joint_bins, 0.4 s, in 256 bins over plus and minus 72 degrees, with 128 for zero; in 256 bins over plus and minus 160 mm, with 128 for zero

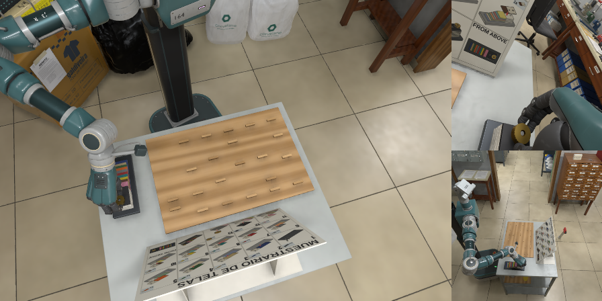R joints 86 91 -109 119 -141 60 -97, 437 -427 79, 0 -1 -100, 81 -58 0, 21, tips 14 28 124, 24 65 126, 6 62 126, -10 40 65, -21 39 59. Torso joints 676. Base. Camera 799 -317 946, -35 25 -90, 53 85 3

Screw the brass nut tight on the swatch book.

133 102 125 116 150 181 202 13 129 131 127 128 126 127 128 126 127 128 128 125 128 128 126 128 128 128 128
